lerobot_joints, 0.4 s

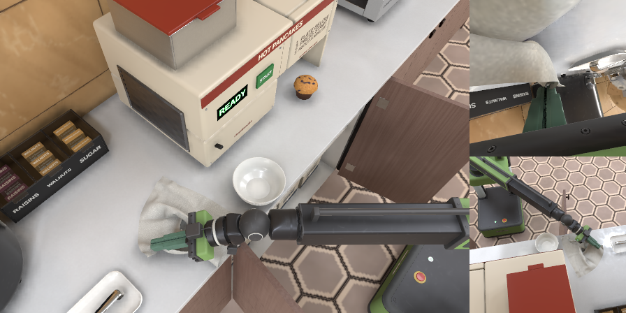R joints -42 333 10 -20 -11, 857 737 55, 66 67 -34, -71 70 0, 2. Torso joints 473. Camera 503 858 953, 36 -42 -84, -75 -66 1
{"j1.pos": -41.6, "j2.pos": 333.1, "j3.pos": 10.0, "j4.pos": -20.4, "j5.pos": -10.6, "grip.pos": 1, "t1.pos": 473.2}

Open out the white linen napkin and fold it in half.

{"j1.pos": -40.4, "j2.pos": 316.0, "j3.pos": -32.4, "j4.pos": -11.5, "j5.pos": 32.7, "grip.pos": 0, "t1.pos": 473.2}
